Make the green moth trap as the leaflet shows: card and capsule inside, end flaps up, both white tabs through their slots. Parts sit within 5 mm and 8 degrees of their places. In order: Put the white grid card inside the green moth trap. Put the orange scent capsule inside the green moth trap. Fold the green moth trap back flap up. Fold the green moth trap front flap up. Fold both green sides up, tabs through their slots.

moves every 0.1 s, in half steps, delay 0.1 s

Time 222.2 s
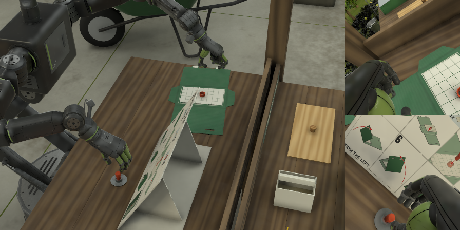C541 R442792526501600500599499484034t515522624i521571625m504571625r488572622l472574609e343752521 L531798656494599491401496516027t516482607i516424607m506456574r490460566l478461559e457740720

L541526467
L539528470497498501500
L529530478497498501500
L519530486
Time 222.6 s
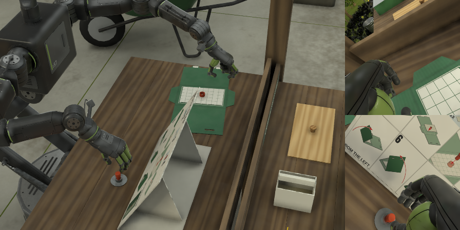C541 R442792526501600500599499484034t515522624i521571625m504571625r488572622l472574609e343752521 L539806649493599488401495515027t516482607i516424607m506456574r490460566l478461559e459748707

L508532495498500499500
L501530498
L501518503
L499504502
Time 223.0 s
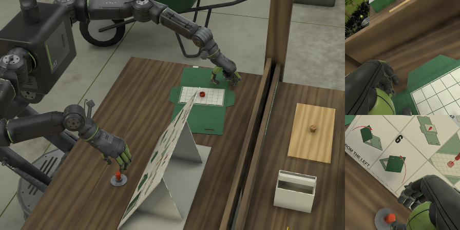C541 R442792526501600500599499484034t515522624i521571625m504571625r488572622l472574609e342752521 L540811648493599487401495515027t516482607i516424607m506456574r490460566l478461559e459752704

hold
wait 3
L498496503
hold
L499498504
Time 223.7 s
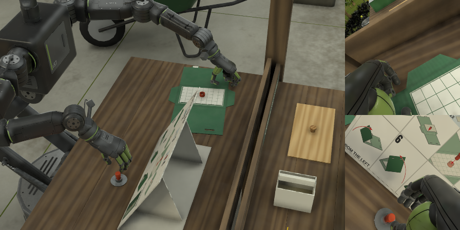C541 R442792526501600500599499484034t515522624i521571625m504571625r488572622l472574609e343752521 L540811648493599487401495515027t516482607i516424607m506456574r490460566l478461559e459752704

hold
hold
L496498502
L492506502
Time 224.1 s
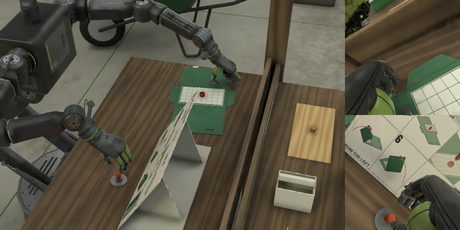C541 R442792526501600500599499484034t515522624i521571625m504571625r488572622l472574609e343752521 L540811648493599487401495515027t516482607i516424607m506456574r490460566l478461559e459752704

L492514502
L493516503
L495512504
L491506503
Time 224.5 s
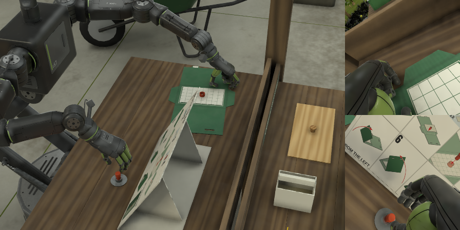C541 R442792526501600500599499484034t515522624i521571625m504571625r488572622l472574609e343752521 L539814648493599487401495515027t516482606i516424607m506456574r490460566l478461559e459753705

L485504505
L480504506t500502500e500488519
L474504507e498486525
L467504507t500503500e498488529
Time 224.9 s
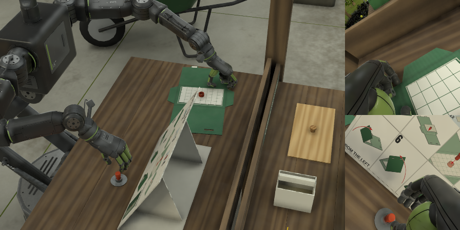C541 R442792526501600500599499484034t515522624i521571625m504571625r488572622l472574609e343752521 L535814649494599487401496515026t516481606i516423607m506456574r490460566l478461559e459751710

L464504508e498488529
L467504507t499503500e498492525
L472504506e497492519
L483504503
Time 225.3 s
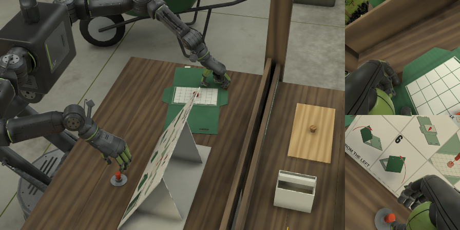C541 R442793526501600500599500484034t515522624i521571625m504571625r488572622l472574609e343752521 L529814650494599487401496515028t516483606i516423607m506456574r490460566l478461559e458748715

Lt500502500
L495504504
Li500501500
hold
L493504503
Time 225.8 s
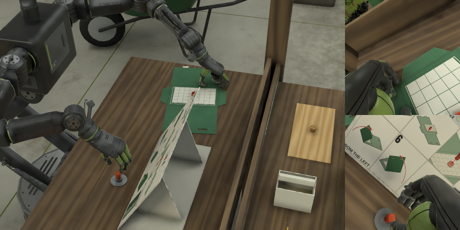C541 R442792526501600500599499484034t515522624i521571625m504571625r488572622l472574609e343752521 L529814650493599487401495515028t516483606i516423607m506456574r490460566l478461559e458748716

L488504504500502500500
L478504507
L470504509500502500500i500502500
L460504510500504500500
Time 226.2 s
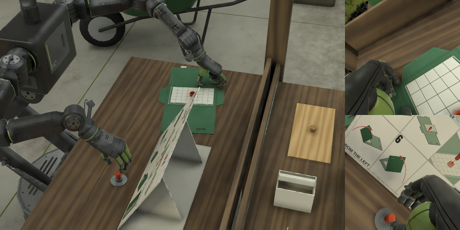C541 R442792526501600500599499484034t515522624i521571625m504571625r488572622l472574609e343752521 L524814651494599487401496516029t516483607i516423607m506456574r490460566l478461559e457747719

L450504510
L444504513499504502500
L441504514499504502500i500502500e490486534
L438504515502504501500e489484531
